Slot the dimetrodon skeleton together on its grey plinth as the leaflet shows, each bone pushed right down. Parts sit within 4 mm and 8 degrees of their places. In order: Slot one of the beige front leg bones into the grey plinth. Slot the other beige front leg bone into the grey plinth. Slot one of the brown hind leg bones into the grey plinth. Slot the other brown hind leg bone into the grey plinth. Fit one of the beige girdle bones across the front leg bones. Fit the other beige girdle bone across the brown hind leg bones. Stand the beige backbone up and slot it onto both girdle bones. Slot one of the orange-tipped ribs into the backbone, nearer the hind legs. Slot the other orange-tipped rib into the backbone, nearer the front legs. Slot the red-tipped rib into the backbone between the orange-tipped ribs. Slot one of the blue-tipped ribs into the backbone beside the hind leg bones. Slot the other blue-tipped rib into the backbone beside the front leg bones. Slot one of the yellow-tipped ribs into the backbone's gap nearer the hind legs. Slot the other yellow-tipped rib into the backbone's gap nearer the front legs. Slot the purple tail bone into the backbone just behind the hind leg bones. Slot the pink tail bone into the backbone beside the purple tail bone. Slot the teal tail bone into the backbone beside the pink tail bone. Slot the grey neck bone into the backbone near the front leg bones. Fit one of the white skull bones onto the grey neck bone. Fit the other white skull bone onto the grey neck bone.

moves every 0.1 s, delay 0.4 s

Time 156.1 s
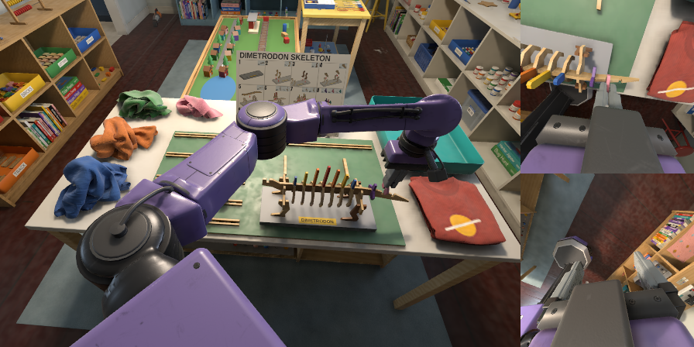C551 R661577183500600500567500426094e579513199 L583629343500600500600500492005e499577337 E547550

L499508500
hold
hold
hold
L500500500500500500510
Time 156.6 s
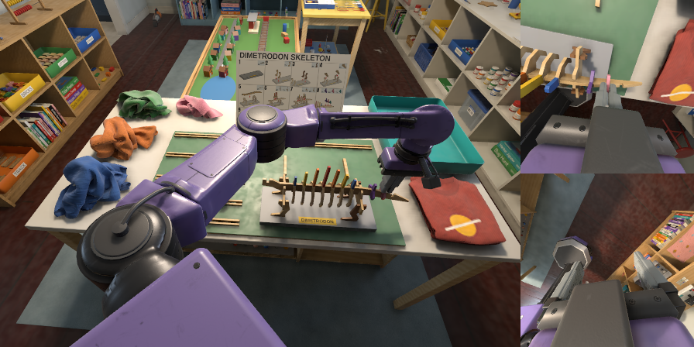C551 R661577183500600500567500426094e579513199 L583635343500600500600500492005e499580337 E547550

hold
hold
L500500500
L500499500
L500492500
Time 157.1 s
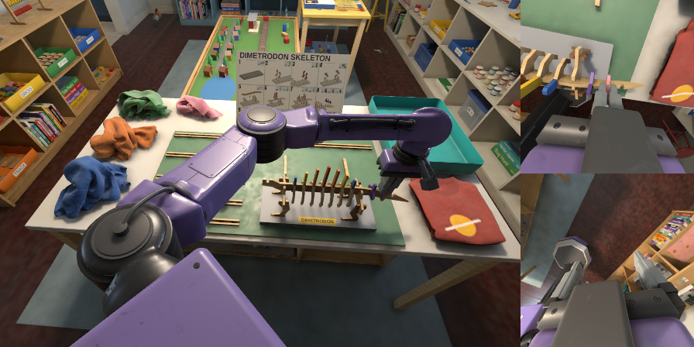C551 R661577183500600500567500426094e579513199 L583636343500600500600500492015e499580337 E547550

L499482500e499494501
L493467498500501500500e493487505
L484455495500502500500e485482510
L468453492500506500500
L454459490500511500500
L442470491500515501500e447488521
